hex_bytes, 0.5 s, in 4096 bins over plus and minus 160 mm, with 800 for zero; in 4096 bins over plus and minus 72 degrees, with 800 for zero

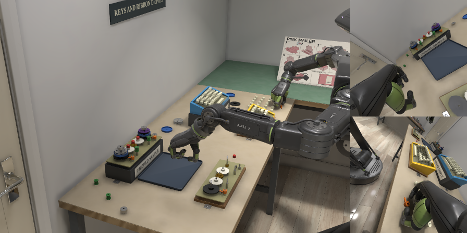R 589 861 2043, -1 100 0, -67 0 -74, 14, tips 17 27 106, 17 68 108, 6 43 74, -10 40 66, -21 39 59. L 31 686 1152, 1 100 2, 92 0 -38, 14, tips 17 -27 106, 17 -67 108, 7 -44 74, -10 -40 66, -21 -39 60. Base. Camera 1687, 0 41 91, 100 0 0

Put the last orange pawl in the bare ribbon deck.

7FA80A802800800800F2980180D80080A7A0803800800800800800800800800800800800800800800800DB3800800800800800800800800800800800800800800800800800800
